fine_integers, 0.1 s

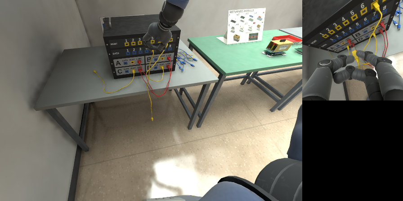R 815 -192 1095, 59 16 -79, -34 -84 -42, 0, tips 0 -6 169, 15 19 177, -15 -25 119. Base. Head -14 46. Camera 134 -26 1416, 67 -16 -73, -24 -97 0
81507,-19208,109516,-26201,6665,-8119,0,0,-575,16933,1517,1891,17656,-1517,-2515,11867,0,0,0,-2395,8063

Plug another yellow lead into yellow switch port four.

85206,-19167,108862,-26144,6666,-8222,0,0,891,15958,1517,-4,16956,-1517,-2521,11875,-3,3,-2,-2379,8057
